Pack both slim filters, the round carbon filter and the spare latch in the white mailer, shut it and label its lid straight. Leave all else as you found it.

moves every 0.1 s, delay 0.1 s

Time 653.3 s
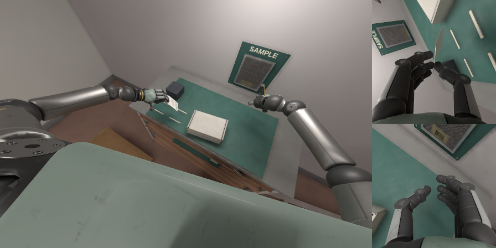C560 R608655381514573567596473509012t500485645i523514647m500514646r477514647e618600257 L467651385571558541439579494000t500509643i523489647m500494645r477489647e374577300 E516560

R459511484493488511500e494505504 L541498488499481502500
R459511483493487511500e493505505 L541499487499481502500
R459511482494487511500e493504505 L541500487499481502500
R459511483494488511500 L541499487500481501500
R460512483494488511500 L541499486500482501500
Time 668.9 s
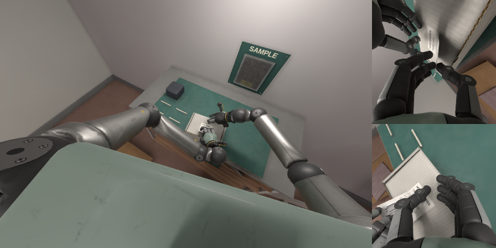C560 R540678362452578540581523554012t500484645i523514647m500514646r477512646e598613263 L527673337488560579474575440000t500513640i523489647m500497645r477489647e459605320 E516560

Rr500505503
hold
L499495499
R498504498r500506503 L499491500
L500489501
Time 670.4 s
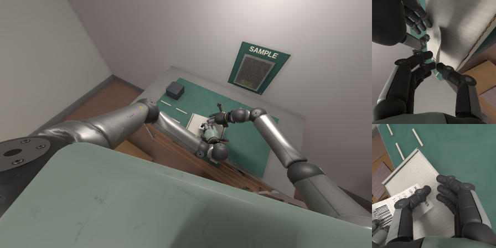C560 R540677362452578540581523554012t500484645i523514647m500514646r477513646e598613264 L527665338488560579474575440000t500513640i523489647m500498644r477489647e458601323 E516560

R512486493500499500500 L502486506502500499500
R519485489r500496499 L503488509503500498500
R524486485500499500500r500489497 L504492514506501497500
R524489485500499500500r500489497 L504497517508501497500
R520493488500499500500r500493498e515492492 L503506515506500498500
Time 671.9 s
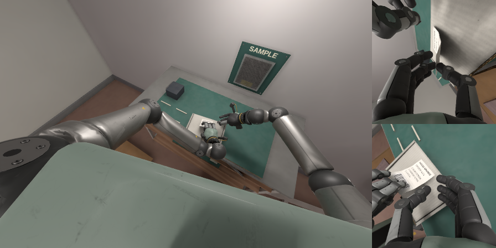C560 R555669354451578538580523556012t500484645i523514647m500514646r477515647e610609256 L529670345491553584476581447000t500513640i523489647m500498644r477489647e460601322 E516560

hold
hold
hold
L498499499
hold
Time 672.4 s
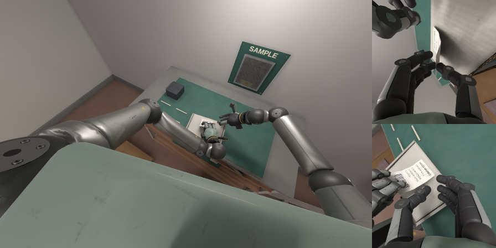C560 R555669354451578538580523556012t500484645i523514647m500514646r477515647e610609256 L529670345491553584476581447000t500513640i523489647m500498644r477489647e460601322 E516560

hold
hold
L499494499500503500500
L499490499500506500500
L498495499
L497502498
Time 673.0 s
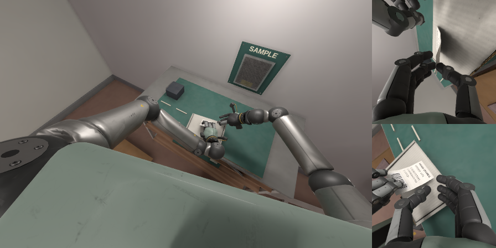C560 R555669354451578538580523556012t500484645i523514647m500514646r477515647e610609256 L529667344495553585473581448000t500513640i523489647m500498644r477489647e459599324 E516560

hold
hold
hold
hold
R496500500498500497500 L498504498499500500500
R492501502496500494500 L498509496498500501500
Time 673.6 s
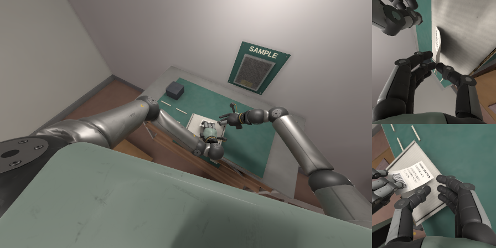C560 R555669354451578538580523556012t500484645i523514647m500514646r477515647e610609256 L529668344496553585473581448000t500513640i523489647m500498644r477489647e459599324 E516560

R488502505495499490500 L497511496497501502500
R486503505493499487500 L497511497497501501500
R484503506492499486500 L498511497497500501500
R483503507491499485500 L498511497497500501500
R484503507491499484500 L498511497498500501500
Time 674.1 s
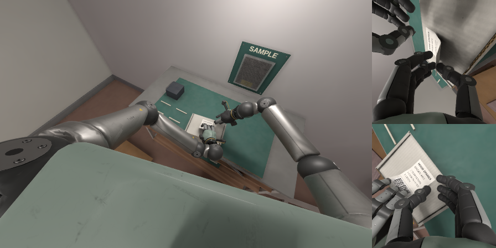C560 R549672356465589528582515555012t500484645i523514647m500514646r477515647e602606269 L528674343495557582471578444000t500513640i523489647m500498644r477489647e457604321 E516560

R484503507491499484500 L498510497498500501500
R484503507492500484500
R484503507492500484500 L499501499
R485503506492499486500 L499500500
R487503505493499489500 L499500500
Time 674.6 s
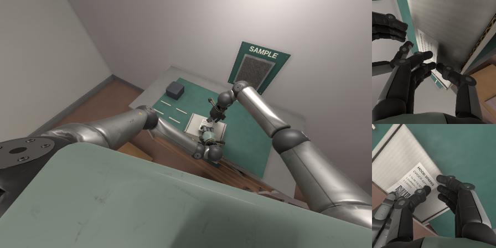C560 R541674359490599513584501554012t500484645i523514647m500514646r477515647e582598289 L528678342494560580470575442000t500513639i523489647m500498644r477489647e456607318 E516560

R488505503496500493500
R488508501499500496500
R492509499
R495508499
R498507499
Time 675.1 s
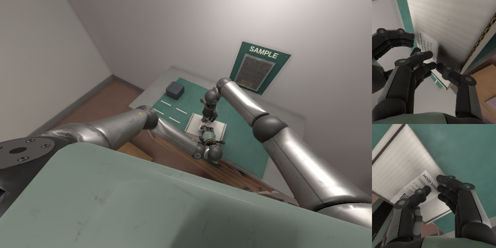C560 R535679361504600504583494555012t500484645i523514647m500514646r477515647e567592296 L528679342494560580470575442000t500513640i523489647m500498644r477489647e456607318 E516560

R499506499
R500503498
hold
hold
hold
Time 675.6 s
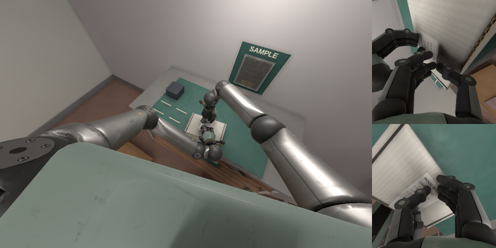C560 R534682361504600505583494555012t500485645i523514647m500514646r477515647e566593296 L528679342494559580470575442000t500513640i523489647m500498644r477489647e456607318 E516560

hold
R501500498 L501500499
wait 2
R498501497 L501499500
R496502496
R496504497
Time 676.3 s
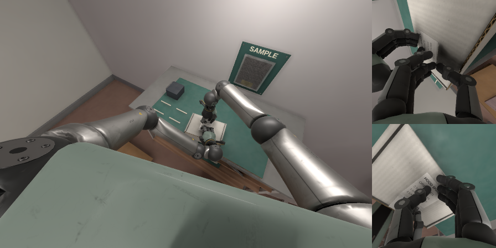C560 R534682361504600505583494555011t500485644i523514647m500514646r477515647e566593296 L528679342494559580470575442000t500513640i523489647m500498644r477489647e456607318 E516560

R498505498t500497501 L501500499
R499507498t500495502
R500509499t500494503
Rt500493503r500499500
Rt500492504
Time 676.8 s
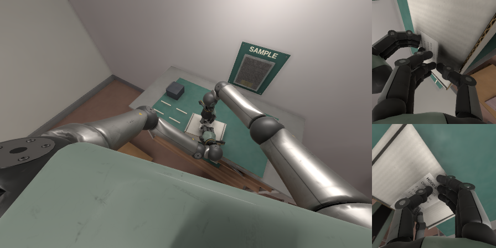C560 R533683362504600505583494555008t500488643i523514647m500514646r477515647e565594297 L528679343494559580470576442000t500513640i523489647m500498644r477489647e456607319 E516560

Rt500491504
Rt500490504
Rr500498499 Lt500501500i500493500m500490503r500494500
Rt500489505 Lt500501500m500491501
R499509498t500488505 Lt500500501
Rt500487505r500500501 Lt500499500m500491501r500497500
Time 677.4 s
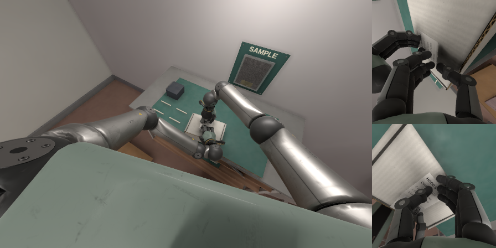C560 R533683362504600505583494556008t500488643i523514647m500514646r477514646e565593297 L529679343494559580470575442004t500513640i523484647m500492646r477485647e456607319 E516560

Lt500499500m500492502
Rt500486506
Rt500485506r500501500
Rt500484506 Lm500499500
hold
Rt500483506
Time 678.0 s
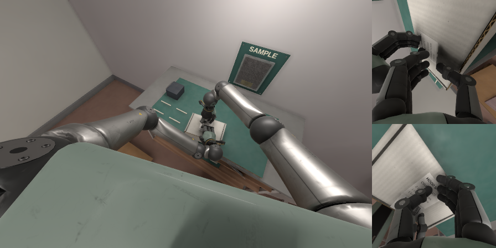C560 R533682362504600505583494555009t500487643i523514647m500514646r477514647e565593297 L529679343494559580470575442013t500513640i523482647m500483647r477482647e456607319 E516560

Rt500482506
hold
Rt500481506
hold
Rt500481506 L498499497
Rt500481506 L497499494
Rt500480506 L496499492t500499499
R498510497 L495499490
L494499488
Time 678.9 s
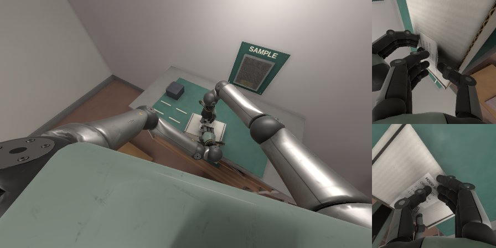C560 R533682362503600504583495556011t500486644i523514647m500514646r477514647e565593297 L528679341494559580470576442015t500516642i523482647m500483647r477482647e456607319 E516560

Rt500483505 L494498487
Rt500484505 L495499490m500499500
L496500493m500498500
Rt500485505 L497500496
hold
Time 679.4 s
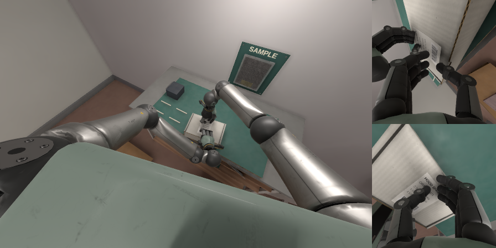C560 R533682362503600505583495555013t500484645i523514647m500514646r477514647e565593297 L526679336494559580470576442014t500514640i523482647m500482647r477482647e457606320 E516560

hold
Rt500486505
hold
Rt500486505
L499501501
Rt500487504
hold
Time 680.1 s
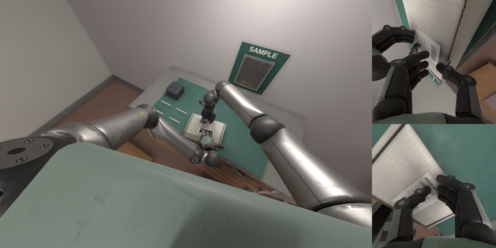C560 R533682362503600505583495556012t500485645i523514647m500514646r477514647e565593297 L525679335494559580470575442015t500513640i523482647m500481647r477482647e457606320 E516560

L500500501
hold
Rt500487504
R499506498 L496496498t500512505i500495500m500496500r500494500
R499498498t500488504 L491490493498501500500t500515505i500491500m500492500r500491500
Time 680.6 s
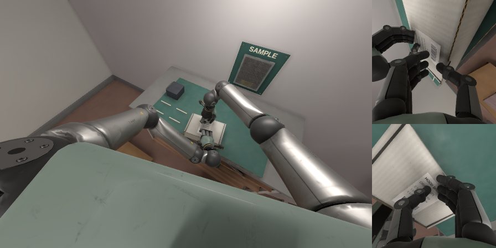C560 R533682362503600505583495555012t500485644i523514647m500514646r477514647e565593297 L525679335494559580470575442015t500514640i523482647m500481647r477482647e457606320 E516560

R497493497502500503500 L482483491497501499500t500517504i500489500m500489500r500488500
R495492496506501509500t500492503 L471476490497502498500t500515502i500488500m500488500r500488500
R495492495509501514500t500504499 L465473494t500514501i500488500m500488500r500488500
R494492495510501516500t500509497e539518476 L462475500i500491500r500491500e466477517
R494494496510501517500t500509497 L467481503501499501500t500507500e467484510
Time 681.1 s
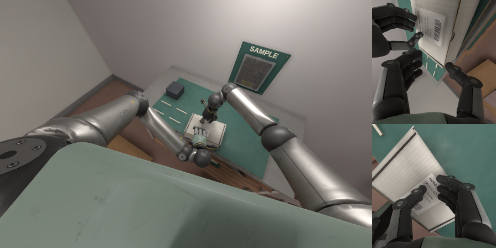C560 R531678360489598514584502554020t500476648i523514647m500514646r477514647e576599290 L512668331498563578469574440051t500535645i523466647m500466647r477466647e449596327 E516560

R493497496510501517500t500506498 L477486502503497502500e482492504
R494499497510501517500 L488491500504497502500e494498501
R497500496509501517500t500502499
R500501496509501516500
R501503496509501515500
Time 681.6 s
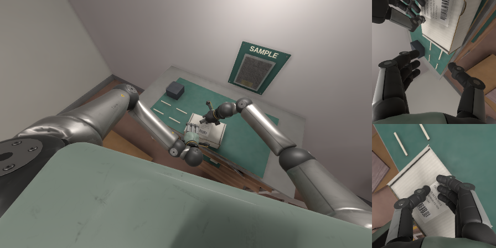C560 R528676360461586532582517554013t500484645i523514647m500514646r477514647e592609274 L503662332494559580470575442059t500539645i523463647m500463647r477462647e440591330 E516560

R501505497507501511500
R500507498
R498504499
R497496499
R491494501
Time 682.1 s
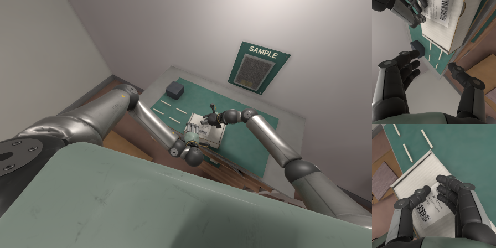C560 R529677360451578539581523555012t500484645i523514647m500514646r477513646e597614265 L503662333494559580470575442059t500540645i523463647m500463647r477462647e440591331 E516560

R482499506 L499499499
R482505506
R490507503
R497503499
R499495496
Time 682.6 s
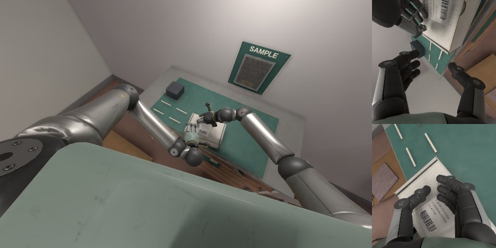C560 R523678362451578539581523555012t500484645i523514647m500514646r477512645e592614268 L503662332494559580470575442059t500540645i523463647m500463647r477462647e440591330 E516560

R495494487
R489500474
R488506471
R493508483
R500503494
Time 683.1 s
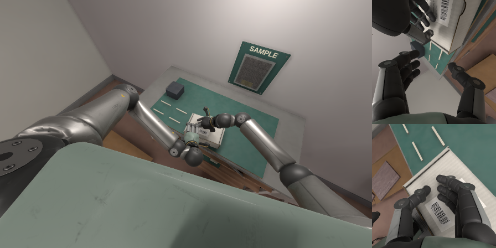C560 R519678353451578539581523555012t500484645i523514647m500514646r477513646e594617262 L503662332494559580470575442059t500540645i523463647m500463647r477462647e440591331 E516560

R502496497e504496502
R507494497
R516498494
R517505491
R510508494
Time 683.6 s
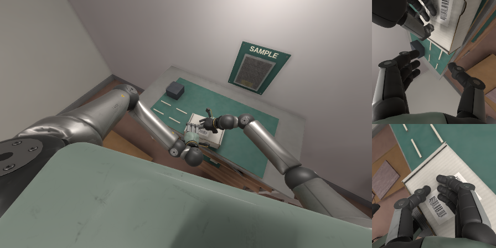C560 R524677351452578539581523555012t500484645i523514647m500514646r477514646e597616260 L503662332494560580470575442059t500540645i523463647m500463647r477462647e440591330 E516560

R504503497
R502495498
R507493496r500504502
R516498493r500502501
R517505491
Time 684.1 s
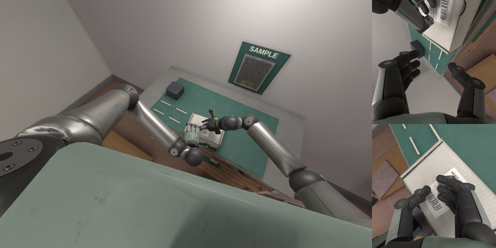C560 R527677349451578539581523555012t500484645i523514647m500514646r477514647e600616257 L503662332494560580470575442059t500540645i523463647m500463647r477462647e440591330 E516560

R510506495
R502505498r500501500
hold
hold
Rr500504502
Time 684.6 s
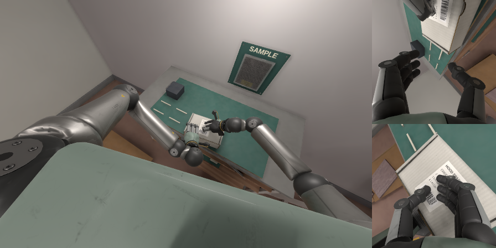C560 R531678348451578539580523555012t500484645i523514647m500514646r477511645e602616255 L503662333494559580470575442059t500540645i523463647m500463647r477462647e440591331 E516560

Rr500505503
Rr500506503
hold
Rr500507503 L499499498
hold
Rr500508503
Rr500508504
Rr500509504
R500503498 L499499500
R499498497r500510504 L492498502e489499500
